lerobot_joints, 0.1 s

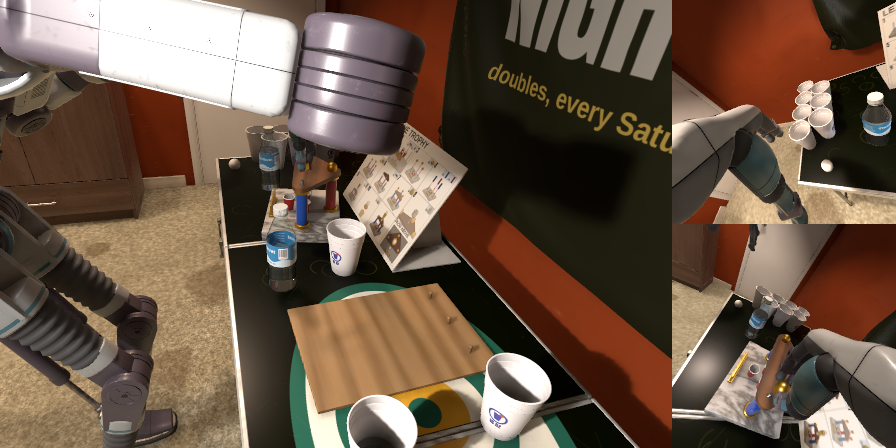R joints 107 35 -102 122 62 -44 26, 540 92 224, 1 1 -100, 34 94 1, 18, tips 22 38 153, 33 76 155, 9 77 154. L joints -15 31 62 143 47 -90 22, 314 582 284, 2 2 -100, -87 -50 -3, 119, tips 21 14 152, 30 -130 154, 6 -130 154. Torso joints 477. Base. Camera 333 -846 624, 26 81 -52, 96 -28 5
{"right_j1.pos": 107.0, "right_j2.pos": 35.3, "right_j3.pos": -101.7, "right_j4.pos": 121.6, "right_j5.pos": 61.8, "right_j6.pos": -44.4, "right_j7.pos": 25.6, "right_grip.pos": 15, "right_thumb_x.pos": 21.6, "right_thumb_y.pos": 38.0, "right_thumb_z.pos": 152.7, "right_index_x.pos": 33.3, "right_index_y.pos": 76.1, "right_index_z.pos": 154.5, "right_middle_x.pos": 8.5, "right_middle_y.pos": 77.5, "right_middle_z.pos": 154.5, "left_j1.pos": -15.1, "left_j2.pos": 31.2, "left_j3.pos": 61.6, "left_j4.pos": 142.9, "left_j5.pos": 47.4, "left_j6.pos": -89.9, "left_j7.pos": 21.7, "left_grip.pos": 100, "left_thumb_x.pos": 21.4, "left_thumb_y.pos": 13.5, "left_thumb_z.pos": 151.9, "left_index_x.pos": 29.9, "left_index_y.pos": -129.6, "left_index_z.pos": 153.6, "left_middle_x.pos": 5.8, "left_middle_y.pos": -130.1, "left_middle_z.pos": 154.5, "t1.pos": 477.2, "forward.pos": 0.0, "left.pos": 0.0, "turn_left.pos": 0.0}

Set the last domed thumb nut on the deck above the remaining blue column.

{"right_j1.pos": 106.6, "right_j2.pos": 35.3, "right_j3.pos": -101.6, "right_j4.pos": 121.6, "right_j5.pos": 61.2, "right_j6.pos": -44.3, "right_j7.pos": 25.9, "right_grip.pos": 2, "right_thumb_x.pos": 22.7, "right_thumb_y.pos": 49.3, "right_thumb_z.pos": 149.7, "right_index_x.pos": 32.4, "right_index_y.pos": 70.7, "right_index_z.pos": 152.9, "right_middle_x.pos": 8.2, "right_middle_y.pos": 71.4, "right_middle_z.pos": 152.4, "left_j1.pos": -15.1, "left_j2.pos": 31.1, "left_j3.pos": 61.6, "left_j4.pos": 142.9, "left_j5.pos": 47.5, "left_j6.pos": -89.8, "left_j7.pos": 21.6, "left_grip.pos": 100, "left_thumb_x.pos": 21.4, "left_thumb_y.pos": 13.5, "left_thumb_z.pos": 151.9, "left_index_x.pos": 29.9, "left_index_y.pos": -129.6, "left_index_z.pos": 153.6, "left_middle_x.pos": 5.8, "left_middle_y.pos": -130.1, "left_middle_z.pos": 154.5, "t1.pos": 477.0, "forward.pos": 0.1, "left.pos": -0.1, "turn_left.pos": 0.0}
